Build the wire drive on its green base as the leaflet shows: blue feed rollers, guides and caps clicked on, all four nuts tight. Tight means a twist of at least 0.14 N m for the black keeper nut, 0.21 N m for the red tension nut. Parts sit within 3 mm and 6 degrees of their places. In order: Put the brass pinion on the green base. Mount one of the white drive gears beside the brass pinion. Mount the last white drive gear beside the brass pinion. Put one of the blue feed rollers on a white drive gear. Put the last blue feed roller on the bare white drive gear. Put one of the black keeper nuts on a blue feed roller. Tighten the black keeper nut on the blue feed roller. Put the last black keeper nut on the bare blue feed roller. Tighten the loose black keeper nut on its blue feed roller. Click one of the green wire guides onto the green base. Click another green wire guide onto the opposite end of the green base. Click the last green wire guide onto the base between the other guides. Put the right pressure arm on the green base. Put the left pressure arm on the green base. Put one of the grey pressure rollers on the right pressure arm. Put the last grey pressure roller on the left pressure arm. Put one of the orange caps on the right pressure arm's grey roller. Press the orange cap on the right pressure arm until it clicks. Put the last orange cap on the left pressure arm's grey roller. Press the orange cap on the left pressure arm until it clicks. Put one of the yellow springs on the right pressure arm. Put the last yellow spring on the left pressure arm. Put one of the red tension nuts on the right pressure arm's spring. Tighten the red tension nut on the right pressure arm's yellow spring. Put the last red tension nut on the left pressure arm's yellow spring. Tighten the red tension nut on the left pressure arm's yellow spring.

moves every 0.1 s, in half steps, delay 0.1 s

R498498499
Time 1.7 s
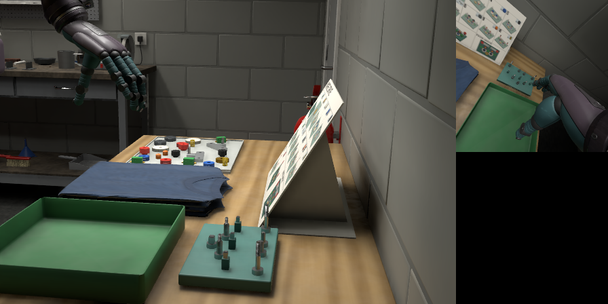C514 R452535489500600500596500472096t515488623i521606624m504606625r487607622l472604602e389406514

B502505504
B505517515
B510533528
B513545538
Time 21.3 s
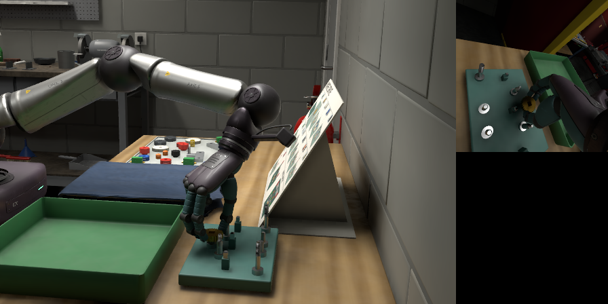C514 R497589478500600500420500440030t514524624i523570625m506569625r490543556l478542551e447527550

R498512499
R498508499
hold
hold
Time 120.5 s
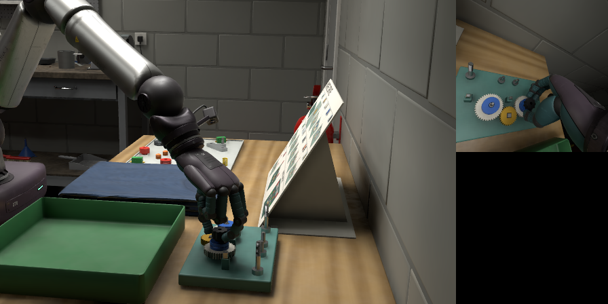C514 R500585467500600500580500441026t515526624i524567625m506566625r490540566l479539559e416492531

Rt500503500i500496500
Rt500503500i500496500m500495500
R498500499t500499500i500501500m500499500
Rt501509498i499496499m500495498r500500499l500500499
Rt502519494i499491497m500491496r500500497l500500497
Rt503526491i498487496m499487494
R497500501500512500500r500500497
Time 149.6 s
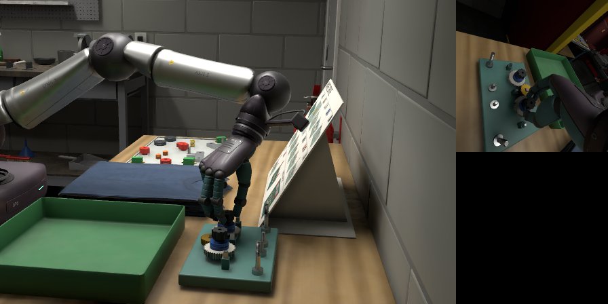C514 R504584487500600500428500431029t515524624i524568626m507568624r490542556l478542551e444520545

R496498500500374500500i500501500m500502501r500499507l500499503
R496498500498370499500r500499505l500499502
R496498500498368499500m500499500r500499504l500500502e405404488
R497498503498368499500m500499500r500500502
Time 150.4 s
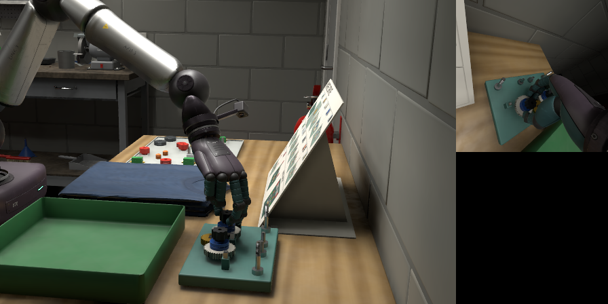C514 R503585487498600501562502422033t515523624i524571625m507571625r490540566l478539557e417491543

R497496497499406497500l501500502
R497496497501408498500
R500494496501410498500
R499494497501404498500
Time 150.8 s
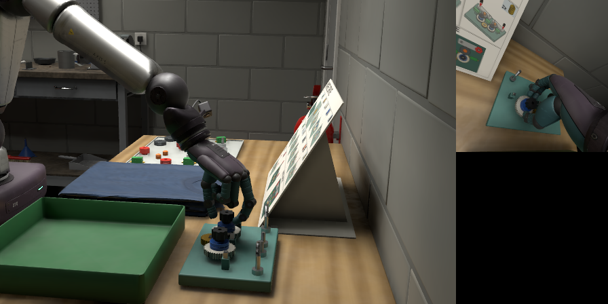C514 R503585487498600500594502467033t515523624i524571625m507571625r490540566l479539559e406488522

R500494496503390497500
R498494495503378497500
R499492493503372497500
R498492495503370497500
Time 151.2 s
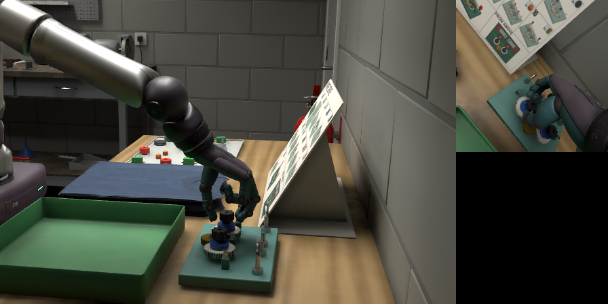C514 R504585487498600499596502529033t515523624i524571625m507571625r490540566l479539559e399498497

R497496497503368497500
R497500497504368500500
R497500497504368502500
R496502498502374501500
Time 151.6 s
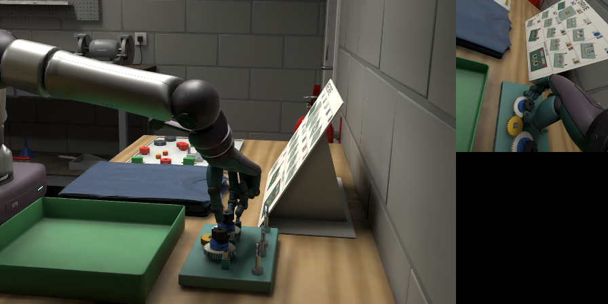C514 R504584486501600499549501587033t515523624i524571625m507571625r490540566l479539559e407518483

R496500500501386503500
R494500499501412503500
R495500502501448503500
hold
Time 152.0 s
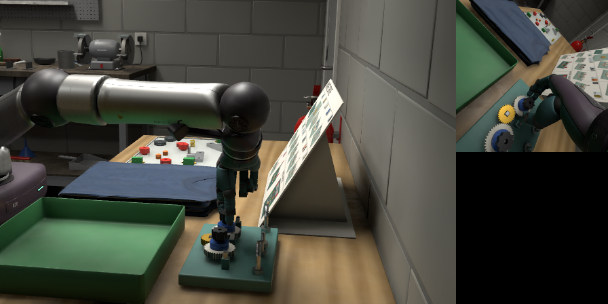C514 R504584486501600500489500599033t515523624i524571625m507571625r490540566l479539559e427534490

hold
R496500500499498502500
hold
hold
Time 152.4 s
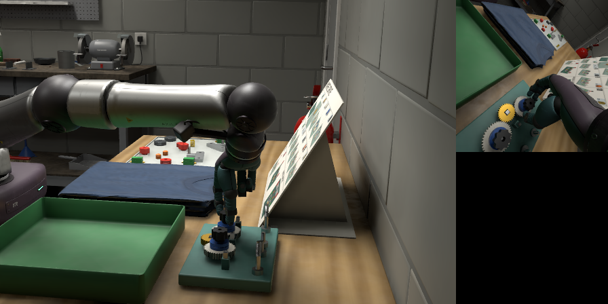C514 R504584486500600500483500599033t515523624i524571625m507571625r490540566l479539559e431537493

R496498500t500503501i500495500m500495500
R496498500500502500500
R496498500500504500500t500504500i500495500m500495500
R497498501500506500500t500505500i500495500m500495500
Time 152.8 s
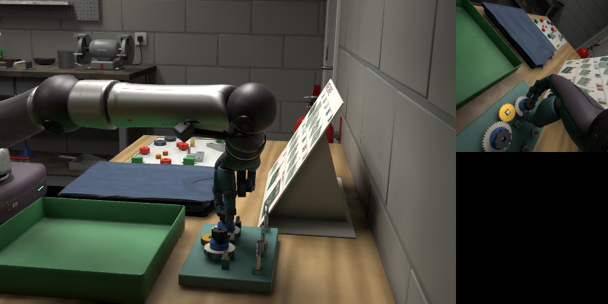C514 R504584486500600500484500599027t515525625i524567625m507567625r490540566l479539559e431537493

R497498501500508500500t500506500i500495500m500495500
R497498501500514500500i500494500m500498500
R497498501500530500500t500501499i499498499
R498498499500550500500t501506498i499497499m500497498r500500499l500500499e437464459
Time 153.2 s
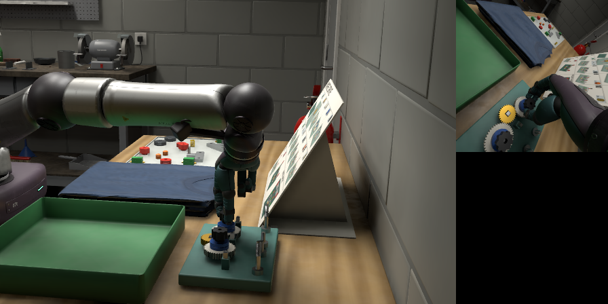C514 R504584486500600500490500599020t514528625i525563626m507564626r490540566l479539559e429536491

R498498499500580500500t502511497i498495498m499494498r500500497l500500497
R497498501501606498500t502513496i499493498m499493497
R497498501501622498500t502512497r500500497
R497498501501630498500i499492498r500500497l501501498
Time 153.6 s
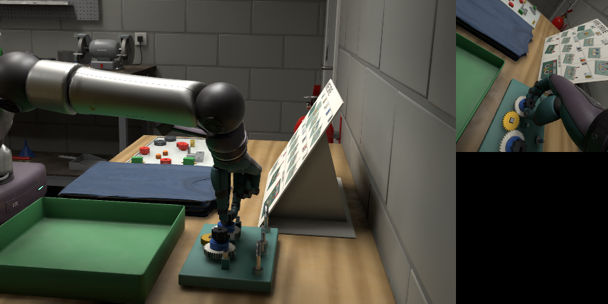C514 R504584486499600500536501593018t515530624i524564626m506563625r490540563l479539557e416527484

R497498503501632498500t501511497r500500497l501501498
R497498503499632497500r500500497l501501498
R497498503498632499500i498494498m500495498r500500497l500500498
R497500503498630499500
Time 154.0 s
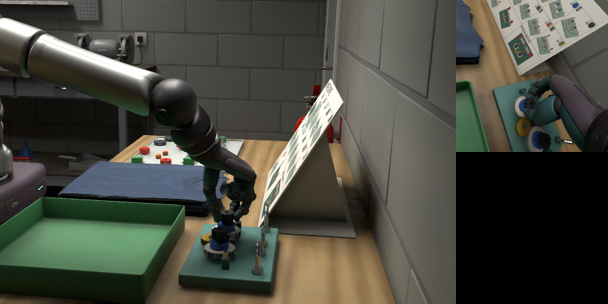C514 R503585486499600500590501543018t514530624i524563625m506563625r490540560l479541554e399508487

R497500501499620497500t502512497r500501497l500500498
R496498500499608497500
R496498500499598497500
R497498501498594499500r499501499l500501499
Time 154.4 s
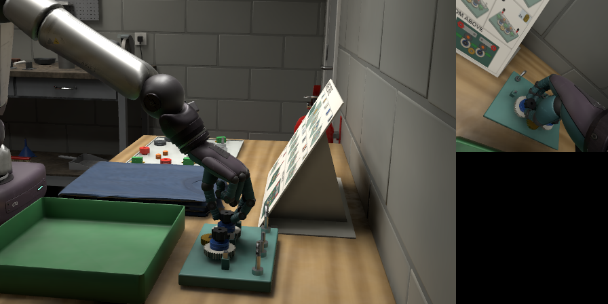C514 R503585487499600501597501476018t514530624i523563625m506563625r491541557l479540552e401491510

R497498501498592499500
R497498501497596501500
R497498501497608501500i499493498r500502499l500501499e572524628
R499498502497620501500
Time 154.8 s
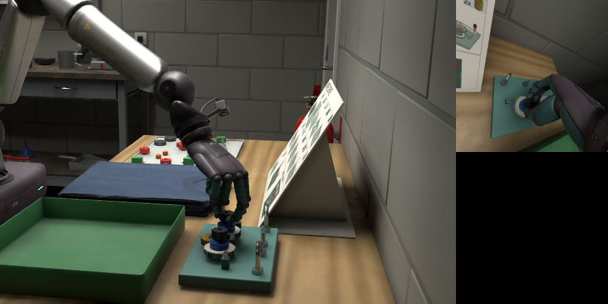C514 R503585487500600502571501429018t515530624i524564625m506563625r490541557l478541552e411488534

R499496502497628501500
R499496502497630503500
R500496500497632503500
R500498500497630503500
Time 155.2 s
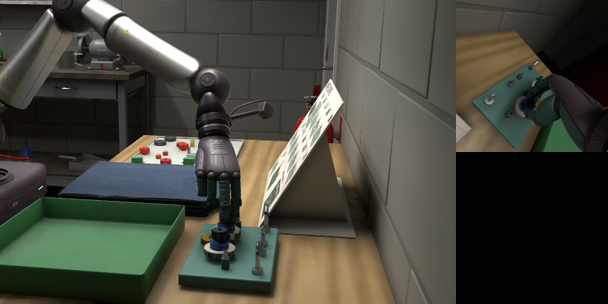C514 R504585487501600501505501400018t515530624i524564625m506563625r490543556l478542551e424496550

R500498500497630501500
R499498502499626502500
R497498501502614501500
R497498501502590501500
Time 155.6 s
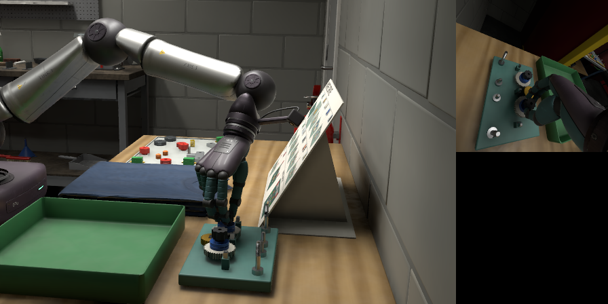C514 R504585486501600499435500424018t514530624i524563625m506563625r490543556l478542551e440513550

R497498501502554501500
hold
hold
hold
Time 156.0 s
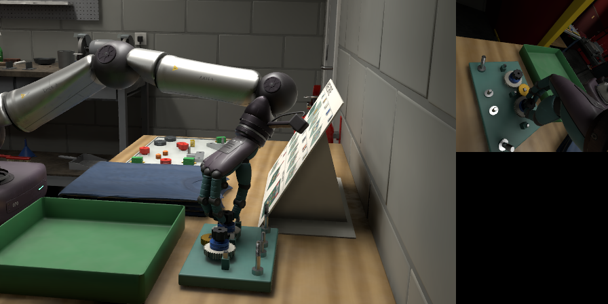C514 R504585486500600499415500448018t514530624i524563625m506563625r490543556l478542551e446524542

hold
R497498501500498500500t501507498i499496499m500497499
R497498501500490500500t500501500i500499500m500499500
R497498501500470500500t500498500i500502500m500502500
R497498501500444500500t500496500i500504500m500504500
